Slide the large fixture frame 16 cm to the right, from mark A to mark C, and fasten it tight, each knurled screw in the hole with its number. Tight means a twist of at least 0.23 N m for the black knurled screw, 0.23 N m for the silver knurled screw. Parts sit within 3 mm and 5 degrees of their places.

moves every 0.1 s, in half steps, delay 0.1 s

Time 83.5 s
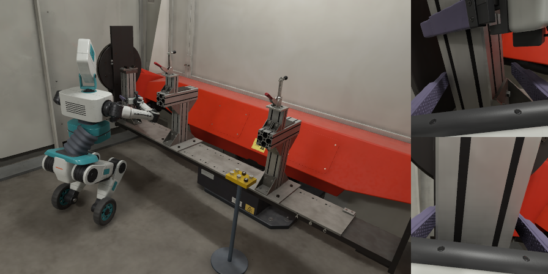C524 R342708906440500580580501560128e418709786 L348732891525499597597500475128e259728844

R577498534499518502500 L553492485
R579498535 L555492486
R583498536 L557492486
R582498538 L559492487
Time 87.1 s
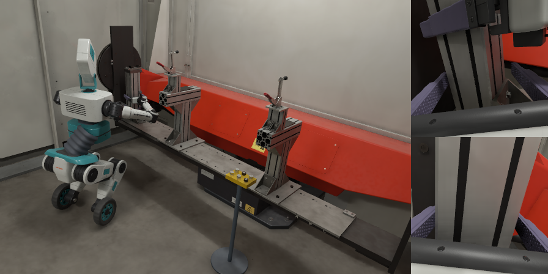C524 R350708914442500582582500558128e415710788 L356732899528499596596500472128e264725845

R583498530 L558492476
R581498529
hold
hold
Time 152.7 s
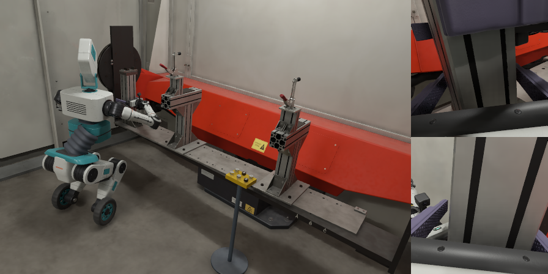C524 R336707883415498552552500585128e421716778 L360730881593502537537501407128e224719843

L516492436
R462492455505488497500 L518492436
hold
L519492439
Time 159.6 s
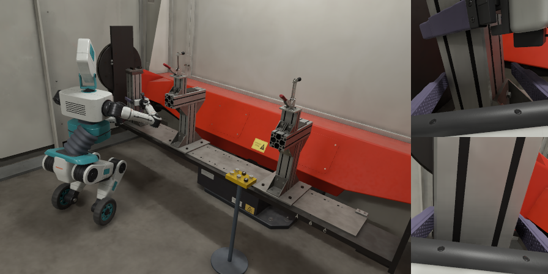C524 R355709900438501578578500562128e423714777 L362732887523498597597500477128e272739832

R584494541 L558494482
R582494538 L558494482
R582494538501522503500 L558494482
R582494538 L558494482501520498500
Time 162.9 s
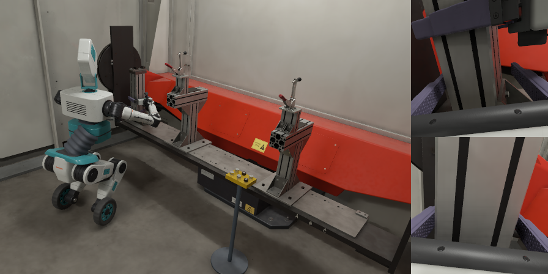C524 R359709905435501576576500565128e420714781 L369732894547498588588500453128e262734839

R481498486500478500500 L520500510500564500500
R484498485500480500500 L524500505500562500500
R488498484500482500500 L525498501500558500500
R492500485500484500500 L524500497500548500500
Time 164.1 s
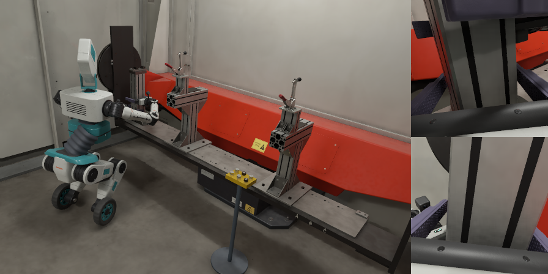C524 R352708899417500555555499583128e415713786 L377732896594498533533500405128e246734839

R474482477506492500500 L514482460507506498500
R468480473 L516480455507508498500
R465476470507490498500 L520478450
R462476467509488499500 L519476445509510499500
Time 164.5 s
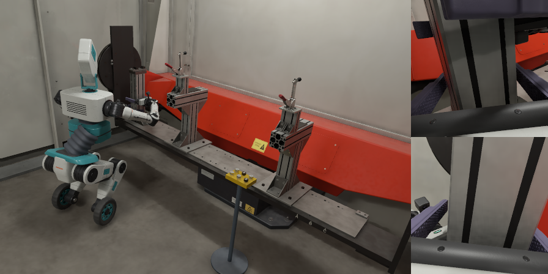C524 R352708899417499556556500583128e416714786 L377731896594497533533500406128e245733840

R459474464 L520476443509510499500
R457474462 L518476441
R458474460509486499500 L517478438
R458476460 L517478438
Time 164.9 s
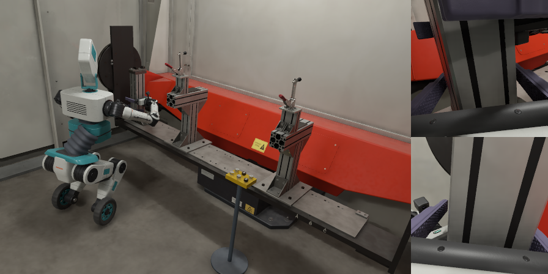C524 R352708898417499556556500583128e416714785 L376731895594497534534500406128e244732841

R456476459 L517480438
R456476459 L517480438
R457476457 L519482439508510500500
L519482439
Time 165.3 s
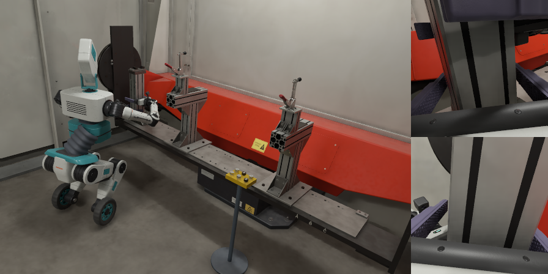C524 R351708897417499555555500583128e416714785 L375731894594497534534500406128e243731841

R459478458 L519482439
R459478458 L519482439
R459478458 L519482439
R459478458509486499500 L519484439
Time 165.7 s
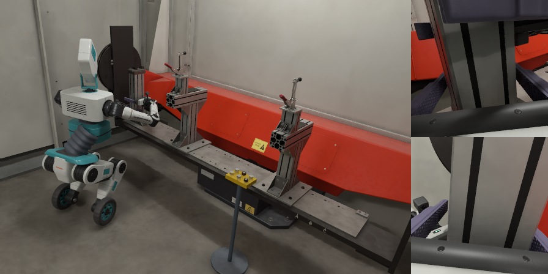C524 R351708896417499555555500583128e417714784 L375730893594497535535500406128e241730842

R459478458 L521484439508510500500
R458478460 L521484439
R459478458 L519484439508512500500
R459478458 L520484437
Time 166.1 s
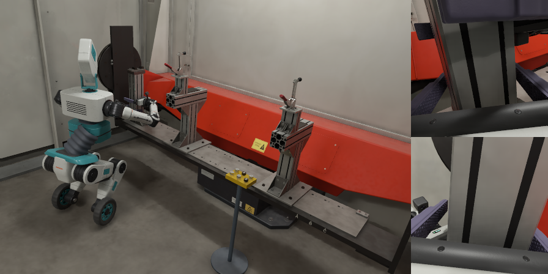C524 R350708895416499555555500584128e417715784 L374730893593497536536500407128e240728843

R459478458 L520484437
R459480458 L520484437
R459480458 L520484437
R459480456 L520484437
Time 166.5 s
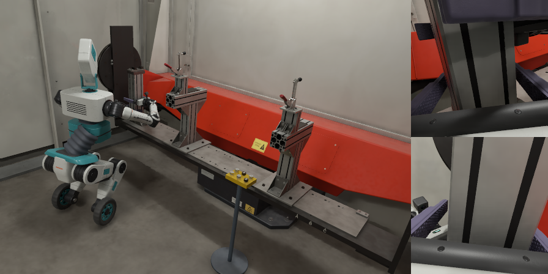C524 R350708895416499555555500584128e417715783 L373730892593497536536500407128e239728843

R457480455 L520486437
R457480455507486498500 L520486437508510500500
R457480455 L520486437
R459480456 L520486435
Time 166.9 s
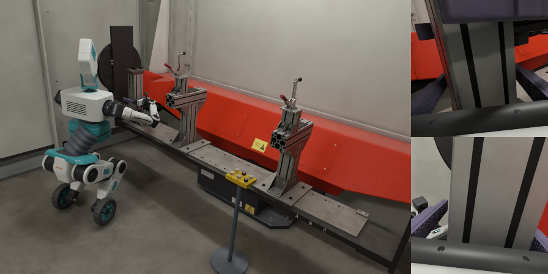C524 R349708894416499555555500584128e418715782 L373730891593497537537500407128e238727843

R457480455509486499500
R457480455 L520486435
R457480455 L520486435
R457480455 L520486435
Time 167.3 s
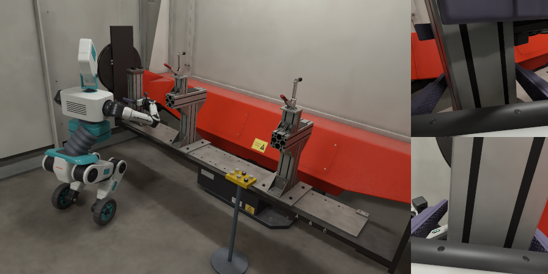C524 R348708893416499554554500584128e418715782 L372730890593497537537501407128e237727843

R458480453 L520486435
R458480453 L520486435
R456480453 L520486435
R458480453 L520486435
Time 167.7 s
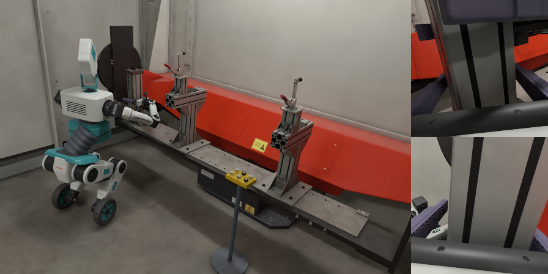C524 R348708892416499554554500584128e418715782 L371730889593497537537501407128e237726843

R458482453 L520486435
R458482453 L522486436508512500500
R458482453 L522488436
R458482453509486499500 L520488435
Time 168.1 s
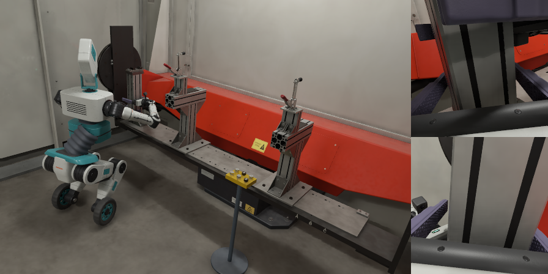C524 R347707891416499554554500584128e419716781 L371730889593497538538501407128e236726844

R458482453 L520486435506514502500
R458482453 L520488435
R458482453 L520488435
R458482453 L522488436
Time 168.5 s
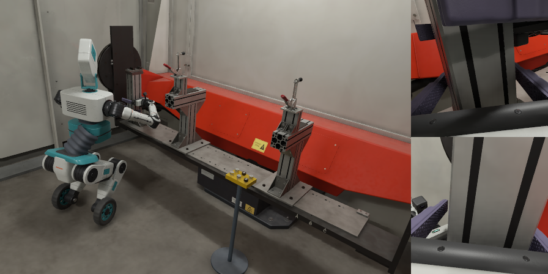C524 R346707890415499553553500585128e419716780 L370730888592497538538501407128e235725844

R458482452 L520488435
R458482452 L521488433506512500500
R457482451507486498500 L521488433
R457482451 L521488433
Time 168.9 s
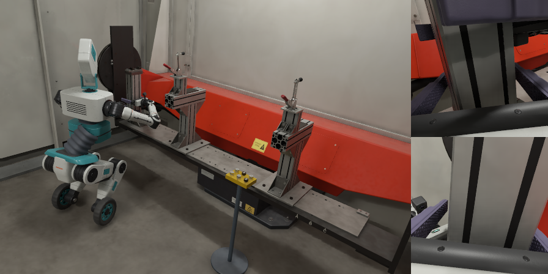C524 R346707889415499553553500585128e419716780 L369730887592496539539501408128e234725844

R457482451 L519488433
R457484451 L519488433
R457484451509486499500 L521488433
R457484449 L521488433
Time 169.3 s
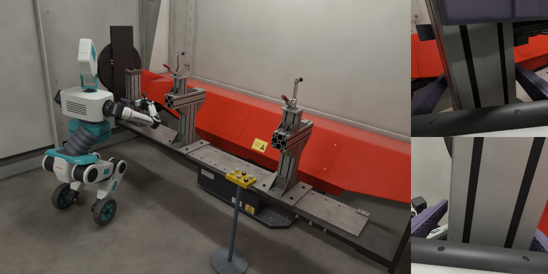C524 R345707888415499553553500585128e420716779 L368730886592496539539501408128e233724844

R457484449 L521490431
R457484449508486496500 L519490431508514502500
R457484449 L521490431
R457484449 L521488431
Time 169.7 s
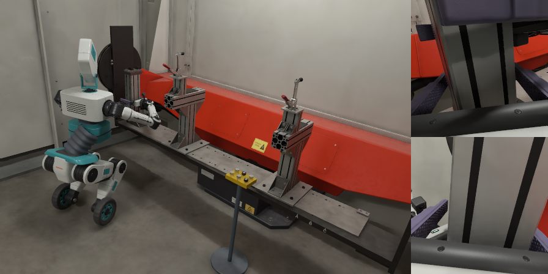C524 R344707887415499552552500585128e420716778 L368730884592497539540501408128e232724844

R457484449 L521488431
R457484449509486499500 L521488433506514500500
R457484449 L521488433
R457484449 L521490431
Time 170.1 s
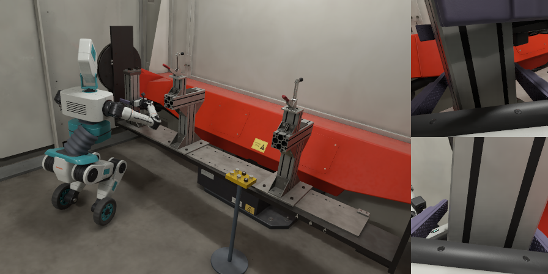C524 R343707885415499552552500585128e421717778 L367730883591496540540501408128e231724844

R457484449 L521490431
R456484447 L519490431
R456484447 L520490429506514502500
R456484447507484498500 L520490429
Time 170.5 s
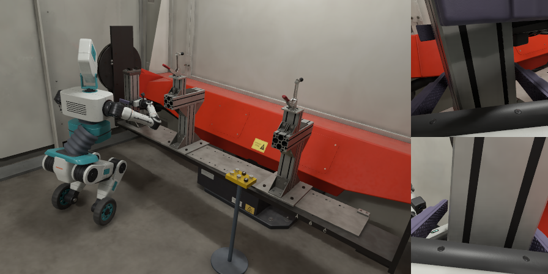C524 R343707885415499552552500585128e421717777 L366730882592496540540501408128e230724843

R456484447 L519490431
R455486448 L521490431
R457486449e506498494 L521490431
R457486449 L521490431
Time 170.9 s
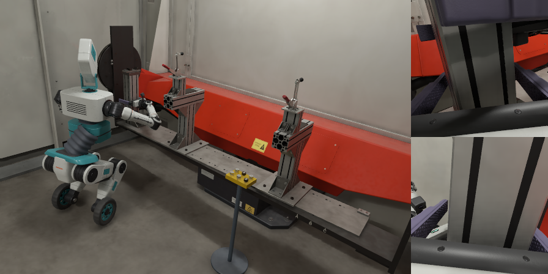C524 R342707883414499551551500586128e421717776 L365730881591497541541501409128e229723843

R457486449 L521490431
R457486449
L525490434
hold
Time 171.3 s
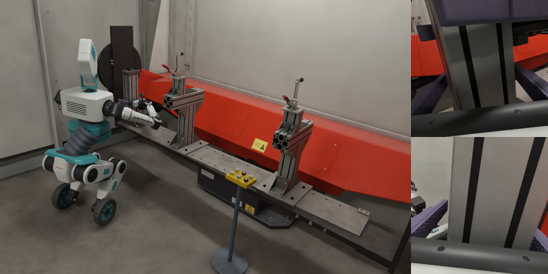C524 R341707882414499552552500586128e422716776 L364730880591496541541501409128e229723843

hold
R482494478504494499500 L514494469504508501500
R497500497502500501500 L502498492501500498500
R505502506500506500500 L494500500500486500500
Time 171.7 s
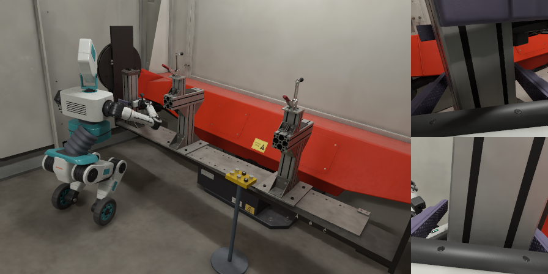C524 R341707882414499551551500586128e422716776 L364730880591496542542501409128e229723843

R511504512500512500500 L485502502499472502500
R512504516503516499500 L479504500499458502500
R510502516501518498500 L477506499497448501500
R514500517500520500500 L477506493497442503500
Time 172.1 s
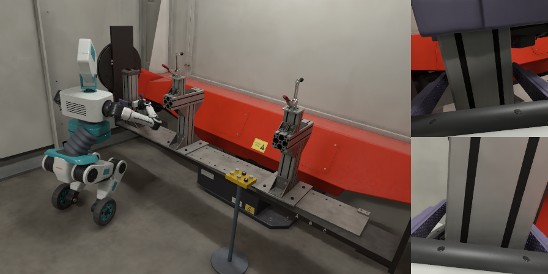C524 R343708884419499558558500581128e423717774 L362730880580497560560500420128e233726842

R520500517500522500500 L478506489497440503500
R521504513498522499500 L483506486495440503500
R519500512500520500500 L486506485496442501500
R515502511500516500500 L491504482496452501500
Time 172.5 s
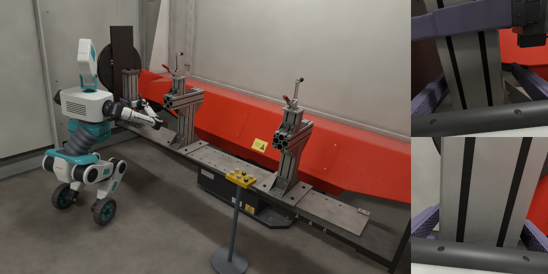C524 R346708887429499570570500571128e426715772 L357731878547500588588500453128e253738836

R512502508498514499500 L497502484497462501500
R507500504 L499500491498478499500
hold
L500502500500500500500
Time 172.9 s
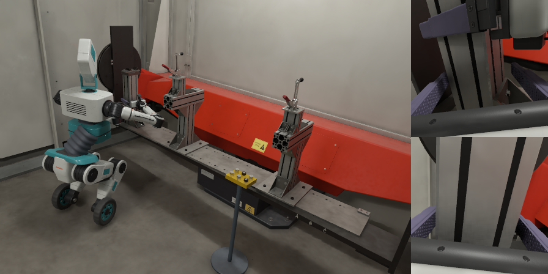C524 R349709889436500577577500564128e428711771 L356732875520503598598500480128e271743828

hold
hold
hold
R513500506500504500500 L511498499499502502500
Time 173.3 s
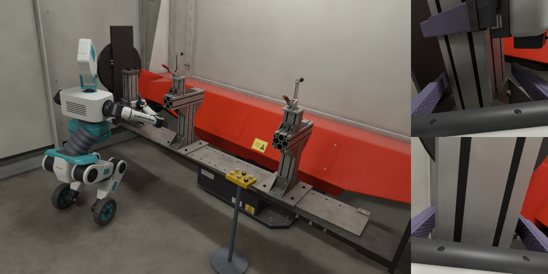C524 R349709889436500577577500564128e428711771 L356732875520503598598500480128e271743828

R526498512502506501500 L520496498499506502500
R536498518502508501500 L525496495500508500500
R545496522502512501500 L531496493500512500500
R553496525502514501500 L536494490500514500500
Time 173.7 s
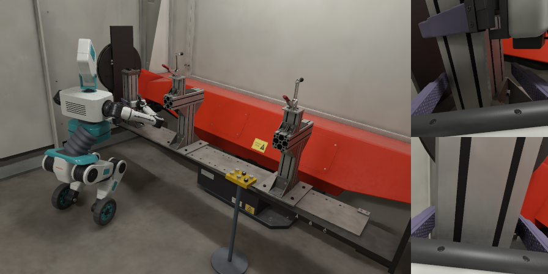C524 R349709889436500577577500564128e427712771 L356732875520503598598500480128e271743827

R561496527502514501500 L541494490
R564496530502516501500 L543494490502516501500
R568496531 L547494490
R570496532 L547494490
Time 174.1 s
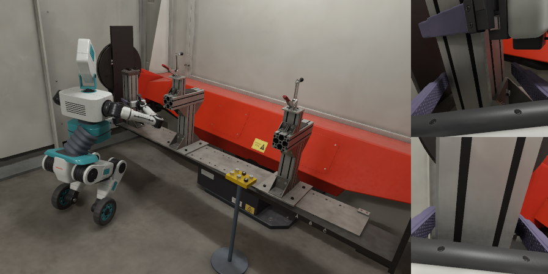C524 R349709889437499578578500563128e427712771 L356732875520503598598500480128e271742827

R571496535 L549494490500518500500
R573496535 L551494491
R575496536 L552494493
R575496536 L552494493
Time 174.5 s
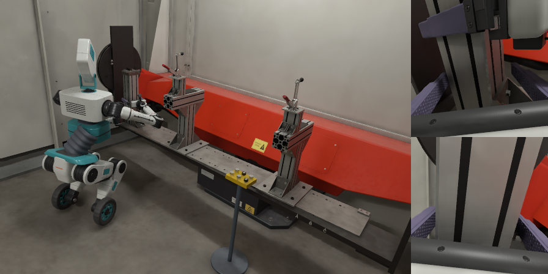C524 R350709890437500578578500563128e427713771 L357732876520504598598500480128e272742828

R576496538501518503500 L554494494
R578496539 L554494494
R576496538 L552494493503520499500e502486513
R576496538 L554494494e502486513
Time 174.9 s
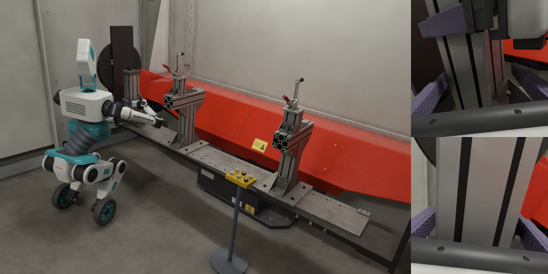C524 R351709891437500578578500563128e427713771 L358732877519504598598500481128e273742828

R578496539502518501500 L554494494500522500500
R578496539 L555494492
R578496539 L557494492
R580496539 L556494494
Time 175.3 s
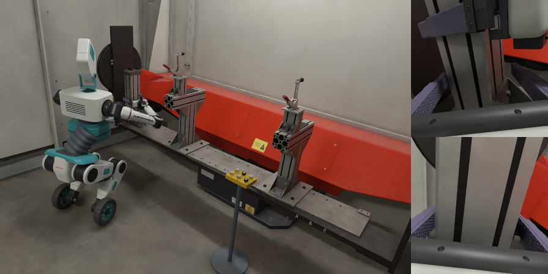C524 R352709893437500578578500563128e426713772 L359732879521504598598500479128e273740829

R580496539501518503500 L557494492
R580496539 L557494492
R580496539 L557494492
R580496539 L557494492503522499500
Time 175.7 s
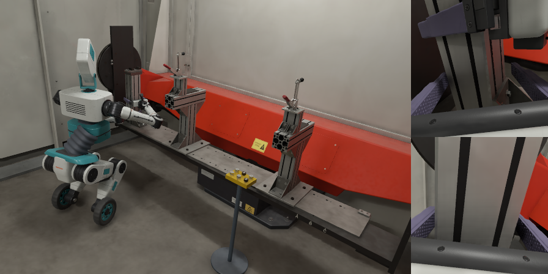C524 R353709894437500578578500563128e426714772 L361732880520504598598500480128e274740829

R582496540502520501500 L557494492
R582496540 L557494491
R582496540 L557494491500520500500
R582496540 L557494491
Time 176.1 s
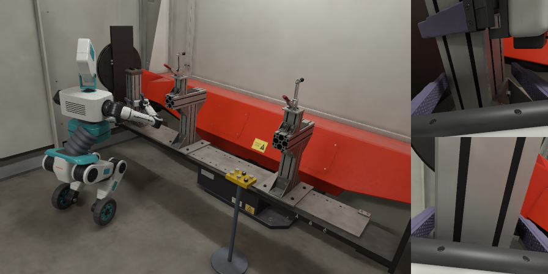C524 R355709895438500578578500562128e425714773 L362732881521503598598500479128e275739830

R582496540501520503500 L557494491
R582496540 L557494491
R582496540 L558494489
R584496541 L558494489500522500500
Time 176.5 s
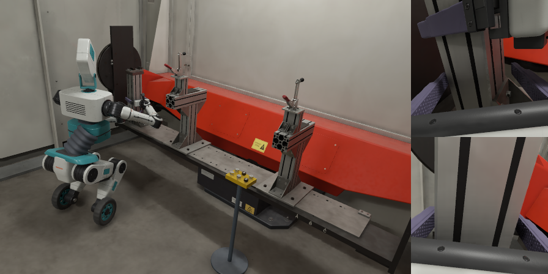C524 R356709896438500578578500562128e425714773 L363732883521504598598500479128e276739830

R584496541 L558494489
R582496538 L558494489
R582496538 L556494488503520499500
R580496538502520501500 L555492486
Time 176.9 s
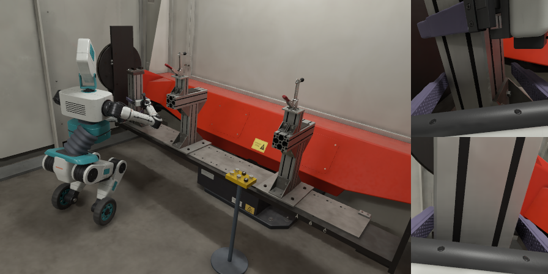C524 R358709898438500579579500562128e424714774 L365732884523504597597500477128e276738830

R580496538 L555494486
R581496536 L557494486500520500500
R580496538501520503500 L557494486
R580496538 L557492486
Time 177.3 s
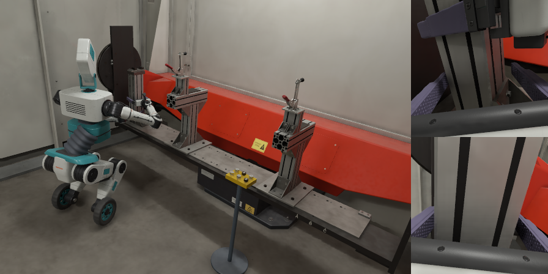C524 R359709899439500579579500561128e424714775 L366732885523503597597500477128e277738830

R581496536
R581496536 L555492484
R579496535 L555492484
R579496535 L553492483
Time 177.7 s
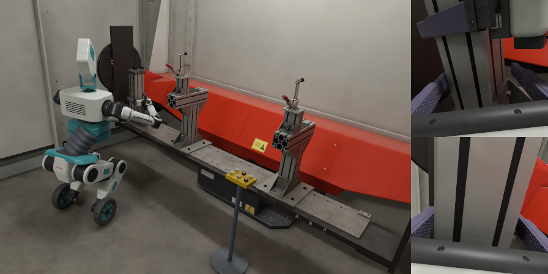C524 R360709900439500579579500561128e424715775 L367732886524504597597500476128e277737831

R579496535 L553492483
R580496533501520503500 L554492481
R580496533 L554492481
R580496533 L554492481503520499500
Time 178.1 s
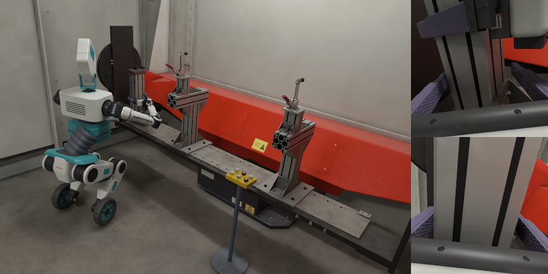C524 R361709901439500579579500561128e423715775 L368732887524504597597500476128e278737831

R580496533 L554492481
R578496533
R578496533 L552494481
R578496533 L552492481
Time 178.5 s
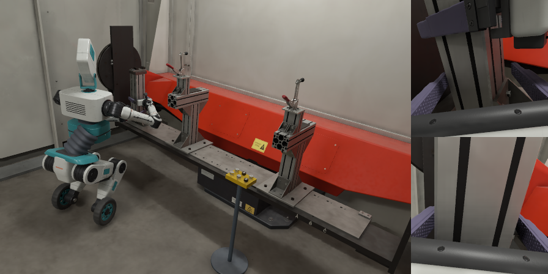C524 R362709902440500580580500560128e423715776 L369732888525503597597500475128e278737831

R578496533 L552494481
R578496531502520501500 L552492481
R577496530
R575496529
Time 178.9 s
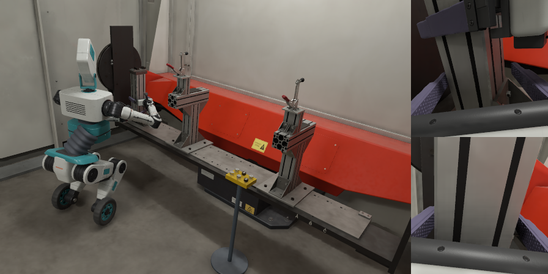C524 R363709903440500580580500560128e423715776 L370732889526503597597500474128e278736831

hold
L546494474500516500500
hold
hold
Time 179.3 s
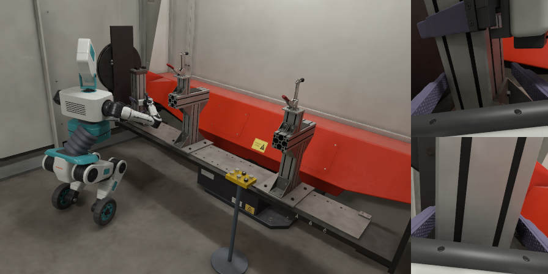C524 R363709903441500581581500559128e423714776 L370732889527503596596500473128e278736832

R536498513502508501500 L523496486500506500500
R507500504500500500500 L505500497500504500500
R496500499500494500500 L503500505500516500500
R494500494500490500500 L507500513500534500500
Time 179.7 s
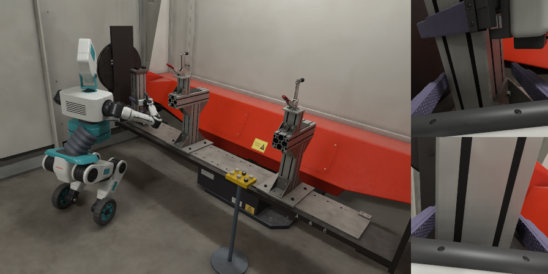C524 R363709903440500580580500560128e423714776 L370732889527503596596500473128e278736832

R486500491500484500500 L509498518503546499500
R478498491500480500500 L511498518503554497500
R477500487500478500500 L517498514503560497500
R482498484502478501500 L522498511503562497500
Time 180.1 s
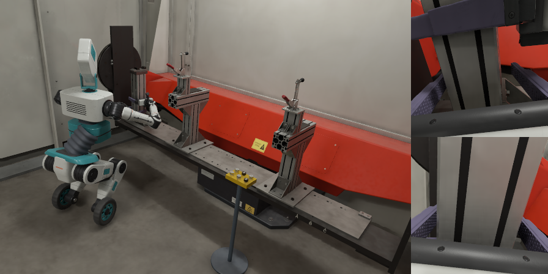C524 R361709901432500573573500568128e421715779 L372732892556502583583500444128e259733840

R484498483502480501500 L524498505503562497500
R486500483500480500500 L524498503503558499500
R490500486500482500500 L522500496500548500500
R495500488500488500500 L519502493500538500500
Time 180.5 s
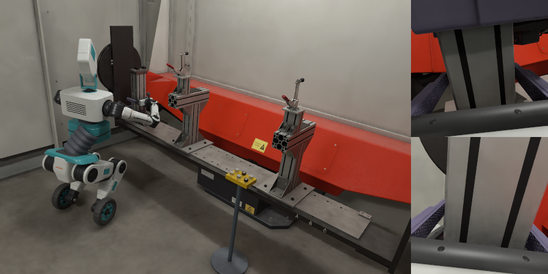C524 R356708898421500561561499579128e418715782 L377731894587498550550500413128e245726845

R498500493500494500500 L510504495500522500500
R499500497 L503504497
hold
hold
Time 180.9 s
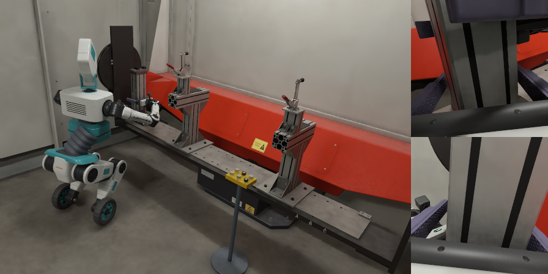C524 R356708896417499556556500583128e417715783 L379732893594499533533500406128e246731842

hold
R492496493501498498500 L503494490503502499500
R483492486503494499500 L508490480504504499500
R479486481504492499500 L511486470504506499500
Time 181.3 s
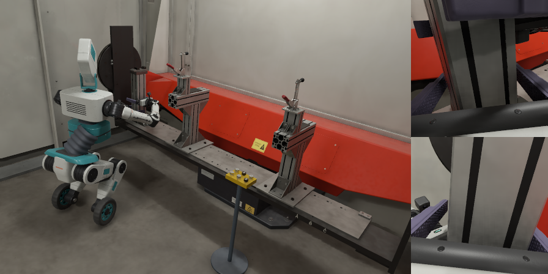C524 R355708896417500556556500583128e417715783 L379732893594498533533500406128e246731841

R472482477506490500500 L514482460507508498500
R467478473 L519478453
R463476470507488498500 L520474448507510498500
R460476467 L520474443
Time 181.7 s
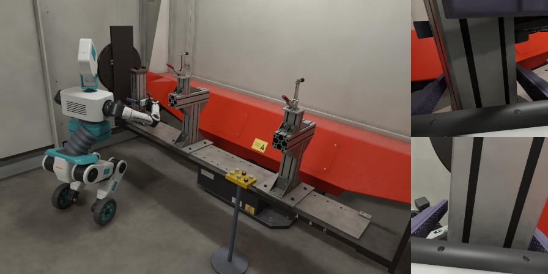C524 R355708896417500556556500583128e418715783 L379732893594498534534500406128e246731842

R458474466509486499500 L520474441
R455474463 L519474439511510499500
R454474460 L518474436
R454476459 L518474434
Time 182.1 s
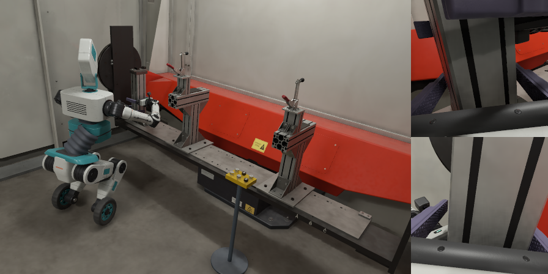C524 R355708896417500556556500583128e418715782 L379732893594498534534500406128e245730842

R456476459 L520476435
R456476459 L520476435
R456476459 L520478435
R456476459 L520478435
